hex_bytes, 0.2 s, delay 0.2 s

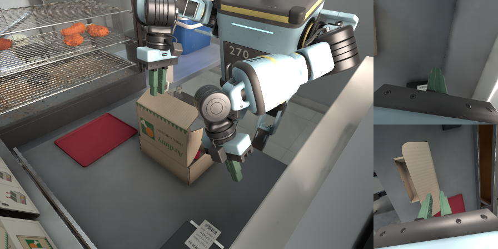R -76 336 589, -6 99 -15, -66 -16 -74, 18. L 138 461 385, 37 91 -20, 65 -41 -64, 0. Base. Camera 630, 2 61 79, 100 -3 0

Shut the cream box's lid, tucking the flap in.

7FD79193986B75C80B743800800800800800800FF1800800800
